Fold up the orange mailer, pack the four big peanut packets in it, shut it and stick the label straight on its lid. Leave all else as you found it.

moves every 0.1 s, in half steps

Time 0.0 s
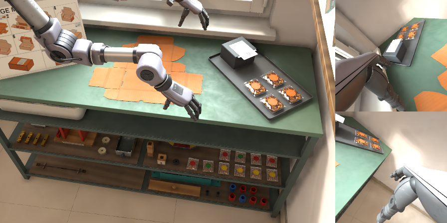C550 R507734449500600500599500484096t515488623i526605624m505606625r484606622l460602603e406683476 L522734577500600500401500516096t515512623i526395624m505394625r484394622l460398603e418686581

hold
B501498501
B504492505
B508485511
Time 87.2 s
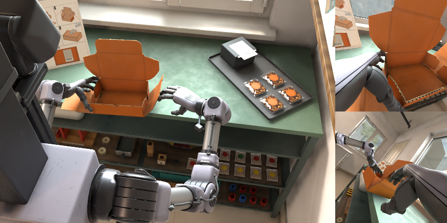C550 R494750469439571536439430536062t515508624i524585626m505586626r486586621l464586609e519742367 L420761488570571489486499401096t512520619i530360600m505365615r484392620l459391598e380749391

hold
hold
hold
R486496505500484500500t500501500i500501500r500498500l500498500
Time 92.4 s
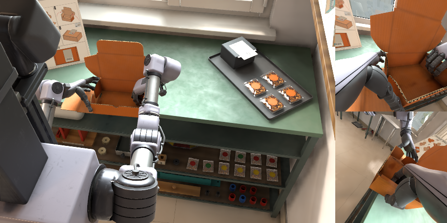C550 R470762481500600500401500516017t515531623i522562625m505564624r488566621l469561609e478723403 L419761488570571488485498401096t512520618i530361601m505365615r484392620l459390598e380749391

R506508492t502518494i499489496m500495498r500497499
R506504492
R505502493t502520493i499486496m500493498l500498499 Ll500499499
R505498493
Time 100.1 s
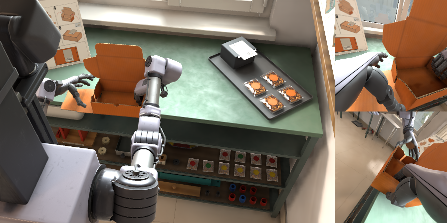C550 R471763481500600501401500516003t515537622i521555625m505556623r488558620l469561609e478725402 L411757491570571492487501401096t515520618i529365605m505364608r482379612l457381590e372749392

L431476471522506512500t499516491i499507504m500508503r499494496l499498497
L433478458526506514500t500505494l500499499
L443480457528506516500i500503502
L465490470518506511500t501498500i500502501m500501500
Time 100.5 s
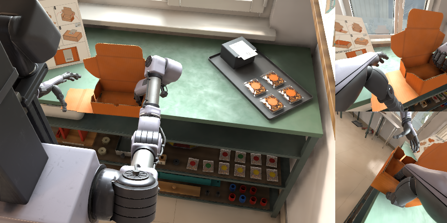C550 R471763481500600501401500516003t515537622i521555625m505556623r488558620l469561609e478725402 L397752485562578504482519403096t515535609i528372609m505372611r482373608l456380588e358752385

L488500487m500501500
hold
hold
L496502496
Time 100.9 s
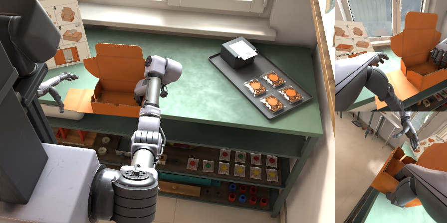C550 R471763481500600501401500516003t515537622i521555625m505556623r488558620l469561609e478725402 L395751484561579505480521404096t515532610i528374610m505372611r482373608l456379587e356753383

hold
Lt500501499i500501501
Lt500497503i499505505m500503503r500501501
Lt499491508i499512511m500510508r501506505l501503504
Lt500484511i498515511m500513510r501512509l501506507
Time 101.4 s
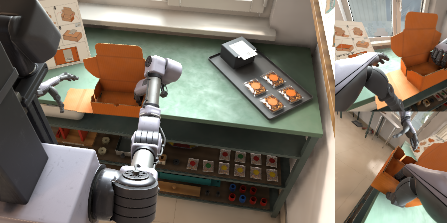C550 R471763481500600501401500516003t515537622i521555625m505556623r488558620l469561609e478725402 L395751484561579505480521404096t515529614i528378615m505376614r482374609l456380588e356753383

Lt500485509i498516509m500515510r502514510l503514513
Lt500489505i499512505m500512507l504516513
Lm500509504r501509505
Lr501507504
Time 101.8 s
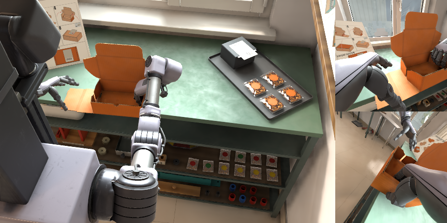C550 R471763481500600501401500516003t515537622i521555625m505556623r488558620l469561609e478725402 L395751484561579505480521404096t515513623i526398626m505392624r483388619l460396602e356753383

Lm500502501
R498530486496502498500t502517494i499490497m500496499r500499500 L494506484507498505500
R498514483495502494500t501500500i500499500m500499500r500499500 L484512464521494514500r500501500
R498508483495502494500t500499500i500501500m500501500r500501500l500501500 L477522448527492521500
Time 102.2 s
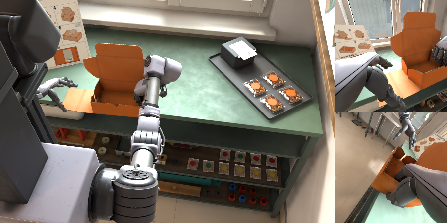C550 R471763481502600500401502517005t515536623i521555625m505557624r488558621l469561609e478725402 L393752481557581512481527405096t515512623i525399626m505394625r484394622l460398603e356755378

R496508487 L479528444527492521500
R499508496t500501499i500501499r500502500l500502500 L480534448527492521500
R497506500t500500499i500501500m500501500r500502500l500502500 L480540451530492521500
R497506500t500496500i501505500m500505500r500505500l499505500 L480548454530492521500
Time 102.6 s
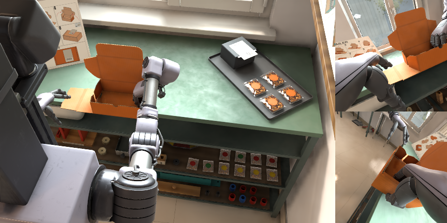C550 R470764479503600499402503517008t515534622i521557625m505558624r488559620l469563609e477725402 L388759470542584534481544412096t515513623i525399626m505394625r484394622l460398603e358760357

R494506500t500490501i501512500m500510501r499509501l498509501 L478556452529490523500
R496504501t501485501i501514500m500513501r499511501l498511501 L480562451529490523500
R496504501t501486501i501514500m500514501r499512501l497512500 L481568452529492520500
R496504501t500488501i501512501m500513501r499512500l498512500 L485574465523494517500
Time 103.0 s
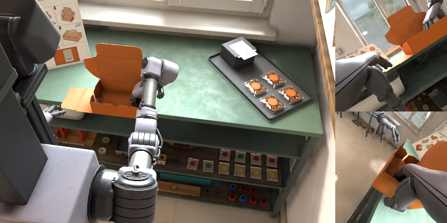C550 R469764479503600499402503517035t515521623i523571625m505571625r487571621l466575610e476725402 L383772460525580555479560423096t515513623i525399626m505394625r484394622l460398603e363759336

R496504501t500489501i501511500m500512500r499513500l498511500 L490574492515496511500
R494504503t500493500i501511500m500510500r499508500 L499558520508498506500
R494506503t500497500i501510500m500508500l500501500 L504528540
R493508501i501507500 L503508548
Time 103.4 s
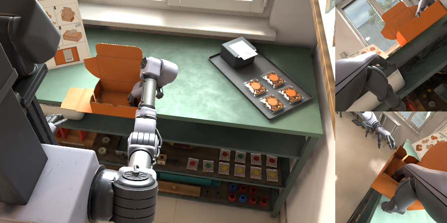C550 R468765479503600499402503517056t515511624i524581625m505582625r486582622l464585610e476725402 L382784463520576561477565427096t515513623i525399626m505394625r484394622l460398603e364759336

R494510500m500504501 L503502548
R493514498497500497500l500499500 L504494540
R493516498497500494500 L501486526
R493524495498500491500i500504501 L501488513
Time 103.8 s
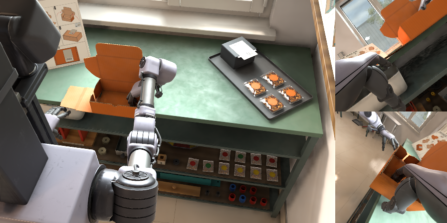C550 R468764480504600499402504517056t515511624i524583625m505583624r486582622l464583610e475724402 L383783472520576561477564427096t515513623i525399626m505394625r484394622l460398603e365760344

R495536494
R499544493m500504502
L497500497m500499500
hold
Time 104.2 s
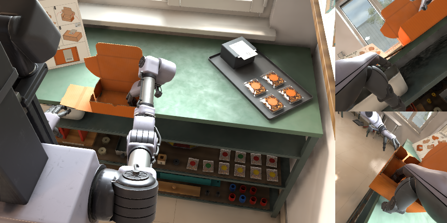C550 R467765480503600499401503516055t515512624i524581625m505581624r486582622l464583610e475724402 L383782473520576561477564427096t515513623i525399626m505394625r484394622l460398603e366760345

hold
hold
Ri501506502m500506503
Ri501507502 L494496500
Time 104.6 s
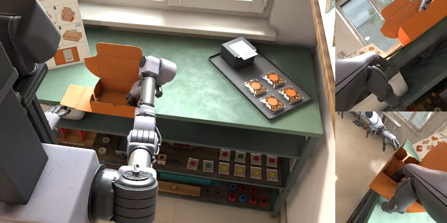C550 R467765480503600499401503516055t515512624i524581625m505581625r486582622l464583610e475724403 L383782473520576561477564427096t515513623i525399626m505394626r484394622l460398603e366760345

Rm500507503
L494498500
L496500498m500499499
hold
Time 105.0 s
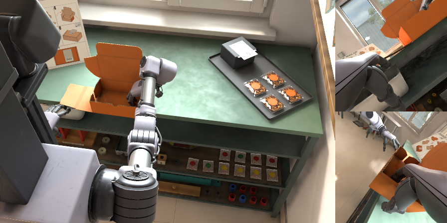C550 R467764480502600499401503516055t515512624i524581626m505582625r486582622l464583610e475724403 L383781473520576561477564427096t515513623i525399626m505394625r484394622l460398603e365760346

Rm500507502
Ri501507500
Ri501508500
Lm500499500
Rm500507502
hold
hold
Rm500507503
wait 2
Rm500508503
hold
Lm500500501
hold
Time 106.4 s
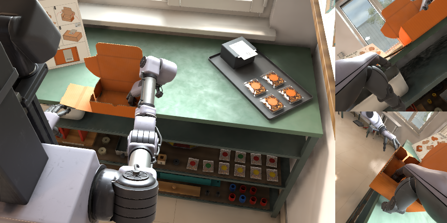C550 R468765480503600499401503516056t515512624i524582625m505582625r486582622l464583610e475724402 L383781473520576561477565427096t515513623i525399626m505393625r484394622l460398603e365760346

hold
hold
hold
hold
Ri501508501 Lm500500499
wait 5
Rm500509503 Lm500498500
hold
hold
hold
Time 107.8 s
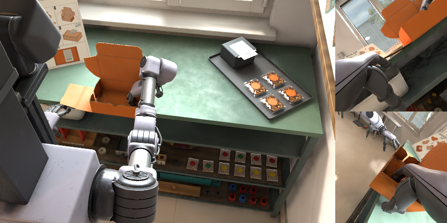C550 R468764480503600499401503516056t515512624i524582626m505583625r486582622l464583610e475724402 L383781473520576561477564427096t515513623i525399626m505393625r484394622l460398603e365760346

L490488504500506500500t500494502i500499500m500501500r500502500l500501501
L487472509501516499500t500490502i500502500m500505500r500505500l501503502
Rm500508503 L485460513500522500500t500487502i499506500m500509500r501508500l501506503
Ri501507500 L486456515499528501500t500488500i499509500m500510500r501510500l502507504
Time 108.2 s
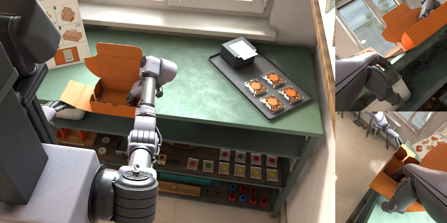C550 R468764480503600500401503516056t515512624i524583626m505583625r486582622l464583610e475724402 L382775476527576559468565431084t515501625i525403626m505401626r484400622l461403606e357760349

L491454517499534501500t500491499i499510499m500510499r501510500l502508504
L493456517500536500500t500492499i499509499m500510499r501511500l502508503
L498460515499538499500t500496500i499508500m500510500r501511500l502509502
L502462514499540499500t500495500i500503500m500505500r500505500l501504501
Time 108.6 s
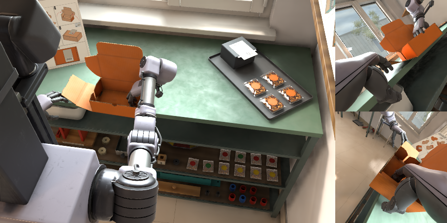C550 R467764481503600500401503516056t515512624i524583626m505582625r486582622l464583610e475724402 L382766480542576549450565442063t515493624i524415625m505414625r486414622l464415610e340755361

L504464513500540497500m500499500r500504500l501503500
Ri501507500 L508464512502540496500t500490500i500504500m500499500l500499499
L511466512502538496500t501482499i499508500m500503500l500499499
R498544489i501506500 L514468512502538496500t501478497i499511499m500507500l499497498
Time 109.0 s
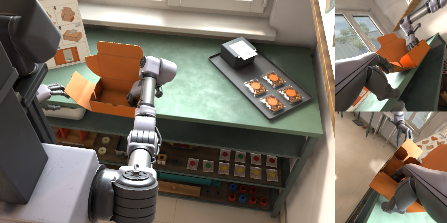C550 R467764481503600500401503516056t515512624i524583625m505582625r486582622l464583610e475724402 L386758482557574536437567460046t516479624i523421626m505416625r486416622l465420611e332748376

L518470511502538496500t500507500i500497500m500502500l499497498
L521472508502538496500l499496498
L525474507502538496500l499496498
L528478507500538497500l499496498
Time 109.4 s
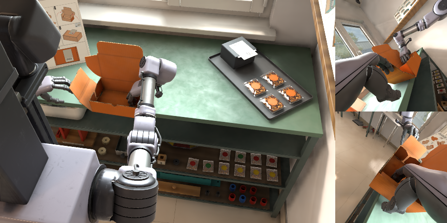C550 R467765481503600500401503516056t515512624i524582625m505582625r486582622l464583610e475724402 L392752484567572519431570481056t515489624i524418626m505417625r486416622l465420611e336743391

Rm500510503 L532478506499538499500i500497500l499496498
L534480505499538499500l499497498
L537482505499538499500i500497500l499497498
L541482506500534500500l499497498
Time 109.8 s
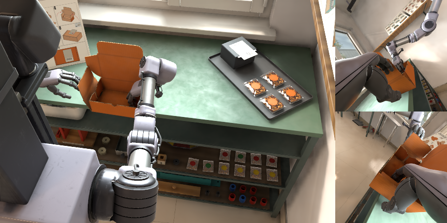C550 R467765481503600500401503516056t515512624i524583625m505582625r486582622l464583610e475724402 L400747485571570499430571501058t515490624i524417626m505417625r486416622l465420611e347735407

L545484505500528500500l499496498
Ri501506501 L545488502499520501500l499496498
L541496501499510501500l499496498
L540502502l499496498
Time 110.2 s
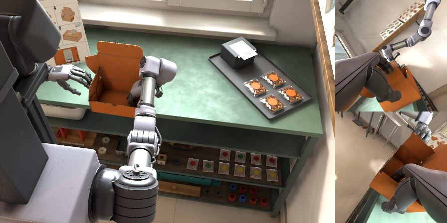C550 R467764481503600500401503516056t515512624i524583625m505582625r486582622l464583610e475724402 L411744486570570490431571510058t515490624i524416626m505417625r486416622l465420611e358727416

L537508502l499497498
L535512503l499497498
Rm500510503 L532516503l499497498
L531516502501500504500i500498499l499496498
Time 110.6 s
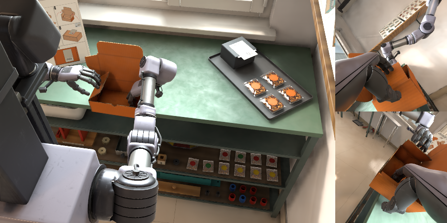C550 R467764481503600500401503516056t515512624i524583625m505582625r486582622l464583610e475724402 L419747488570570490430571510059t515490624i524416626m505417625r486416622l465420611e364726418

L526516499502500514500l499496498
L519514497503500524500i500500499l499496498
Ri500505501 L507508496502498520500i500501501l499496498
L502504496i500502501m500499501l499497498
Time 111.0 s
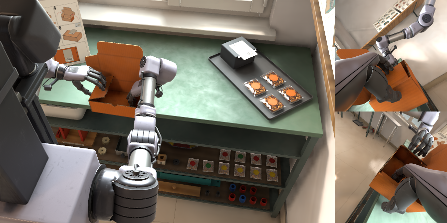C550 R467764481503600500401503516056t515512624i524583625m505582625r486582622l464583610e475724402 L422749488561579491422562511060t516491624i524415625m505417625r486416622l465419611e369726418

Lt499499500l499497498
Ll499497498
Li500501500m500501500r500502500l499493498
Rm500511503 L500508500501504510500i500505500m500505500r500505500l499497498
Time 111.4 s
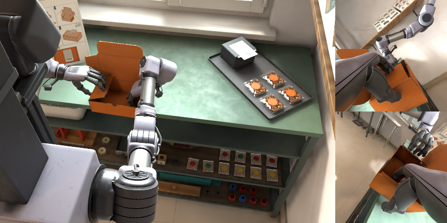C550 R467764481503600500401503516056t515512624i524582626m505582625r486582622l464583610e475724402 L422749488560579491421561511059t515491624i524417626m505416625r486417622l465419611e369727418

L500514503502506520500l500500498
L501516501503504524500i500505500r500505500l501505498
L500520497504500526500i500505500m500505500r500505500
L499520496504500529500i500505500m500505500r500505500l500500499
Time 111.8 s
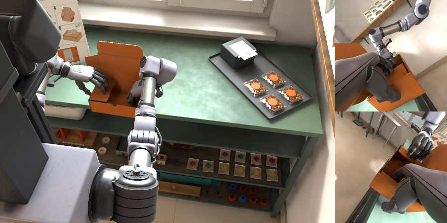C550 R468764481503600500401503516056t515512624i524583626m505583625r486582622l464583610e475724402 L422753489545589493412546515053t515490624i523423626m505421626r487423622l466423609e374724419

L500520494504500529500t500499500i500501500m500501500l500501500
L500520494504500529500t501492499i500503499m500501499r500503500l501504500
Ri500504500 L499522496503500527500
L499520496503500524500t501491500i500504500m500503500r500503500l501505500
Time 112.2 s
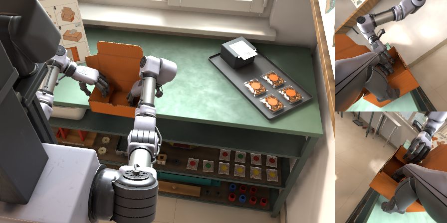C550 R468764481503600500401503516056t515512624i524583626m505583625r486582622l464583610e475724402 L422757489526596495405527516044t516483624i523426625m505423625r487427622l466427609e380724419

L497518494503500521500t500494500i500504500m500503500r500501500l501504500
L497514494i500504500m500503500r500501500
Lt500496500i500505500m500503500r500501500l501503500
Lt500495500m500503500l501503500
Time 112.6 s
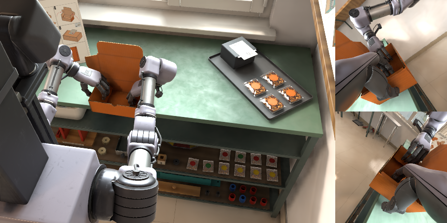C550 R467764481503600500401503516056t515512624i524583625m505582625r486582622l464583610e475724402 L422758489519598497403519516037t515480624i523429625m505426625r487428622l467431609e383724418

Lm500503500
Lt500494499i500504499m500503499r500501500l501503500
Lt500492499i500505499m500503500
L499506496501500501500t501491499i500506499m500503500r500501500
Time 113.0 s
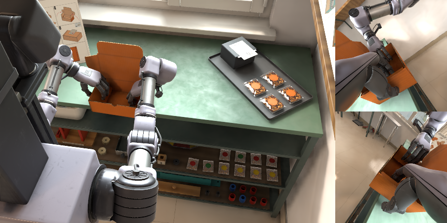C550 R467764481503600500401503516056t515512624i524583625m505582625r486582622l464583610e475724402 L422759489519598497403519516034t515479624i523431625m505429625r487429622l468434609e383724418

L499510496501500507500t501490498m500503500r500501500l500501500
L499516496501500510500t501489498i499507499m500503499r500501500l500501500
L499520496502500511500t501489498i499507499m500504499r500502500l500502500
L497520494502500514500t501489498i499507499
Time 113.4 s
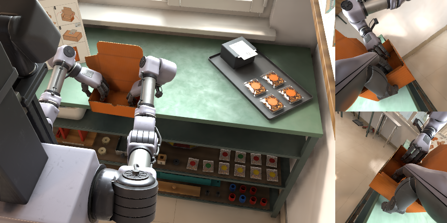C550 R467764481503600500401503516056t515512624i524582625m505582625r486582622l464583610e475724402 L421761489510599499402510516024t516474623i522436624m505433624r487431622l468435609e385723418

Ri500504501m500512503 L497518494501500513500t501488498i500506499m500503500r500502500l500502500
L497516494501500513500t501487497i500506499m500503500r500502500l500502500
L497518494502500511500t501487497i500507499m500503500l500502500
L495518494501500507500t501486496i499508498m500504499r500502499l500502500
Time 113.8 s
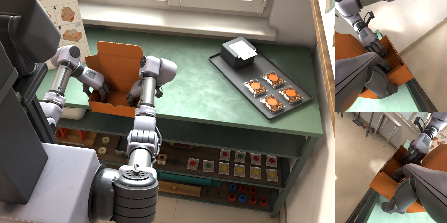C550 R467764481503600500401503516056t515512624i524582626m505582625r486582622l464583610e475724402 L420762490502600500401502516021t516471623i522436625m505435624r487433622l469438609e388723417

Rm500512503 L492518494498500504500t500485496i499509497r500502499
L492518494t500484496i499510497m500504499
Ri500503500 L489516494t500484495i499511497
L488514495t501483495m500505499
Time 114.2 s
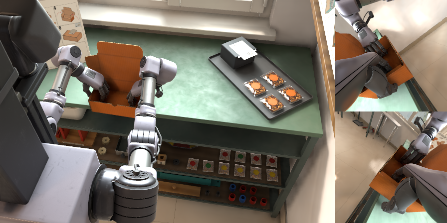C550 R468764481503600500401503516056t515512624i524583625m505583625r486582622l464583610e475724402 L420762490501600500401501516020t516470623i522436625m505435624r488434621l469438609e389722418

L488512495t501482495i499512497r500501500l500501500
L488508495t501482494i499513496m500506498l500502500
L488504495
L488502495t501481493i499515495m500508497r500503500
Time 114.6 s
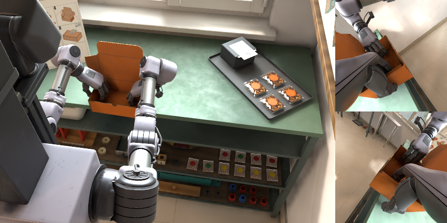C550 R468765481503600500401503516057t515512624i524583625m505583625r486582622l464583610e475724402 L420761489501600500401501517019t515469623i522436625m505434625r488434621l469438610e388722418

Ri500502501 Lt502480493i499516495
Ri500501501 Lt502479492r500503499
Lt502478492i499517495r500504499
Lt502477491i499517494m500509497
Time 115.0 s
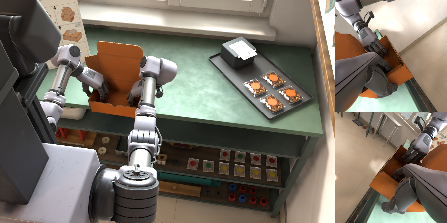C550 R468764481503600500401503516057t515512624i524583625m505583625r486582622l464583610e475724402 L420761489501600500401501517018t515469623i522436625m505435625r488435621l469438610e388722418

hold
Lt502475490i499518493m500509496
Ri500500501m500510503 L488502495t503471488i498520493m500512496r500504499l500504499
L489498497i498520493r500504499l500504499
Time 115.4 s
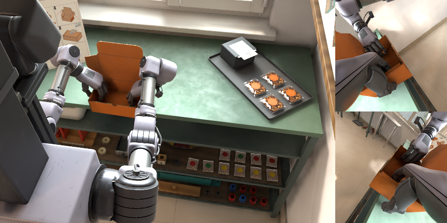C550 R467764481503600500401503516056t515512624i524582626m505582625r486582622l464583610e475724402 L419761490500600500401500516010t515465622i522441624m505439624r488438621l469440609e388723418

Rm500511503 L490496495t503472488i498519493m500510497r500504499l500504499
Ri500501500 L496494496t504474488i499516494m500507498l500501500
L497492497i499517493
Lt504473487i499518493m500508497r500501500
